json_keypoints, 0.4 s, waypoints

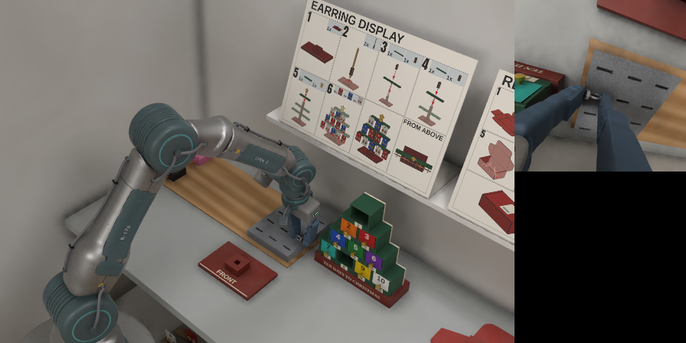R 599 -106 42, 17 7 -98, -2 100 7, 27. Base. Camera -416 -935 1277, 57 54 -62, 69 -72 0
{"arm": {"points": [579.4, -114.2, 159.9, 599.7, -129.5, 40.3, 598.9, -82.3, 43.5]}, "base": [0.0, 0.0, 0.000]}

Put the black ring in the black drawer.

{"arm": {"points": [567.8, -88.9, 200.4, 589.5, -97.2, 80.7, 579.6, -55.5, 83.8]}, "base": [0.0, -0.2, 0.000]}
